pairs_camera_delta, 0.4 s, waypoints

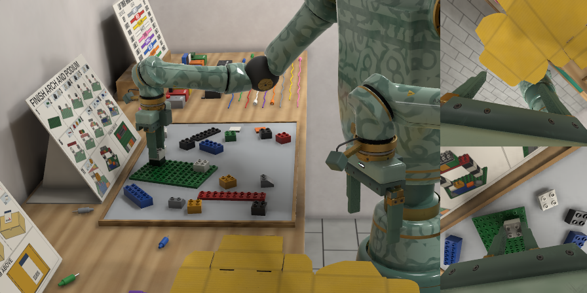R -166 11 1817, 4 93 37, 40 -36 85, 31. L 257 124 1171, 5 93 37, -35 -33 88, 110. Base. Camera 736, -6 -93 -37

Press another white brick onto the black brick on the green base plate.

R: position x=+1 y=+1 z=+1 rotation rx=-0.4 ry=-0.2 rz=-0.1 grip=+17 | L: position x=-2 y=+0 z=+1 rotation rx=+0.1 ry=-0.4 rz=-0.4 | base forward=+0 left=+0 turn_left=+0.0
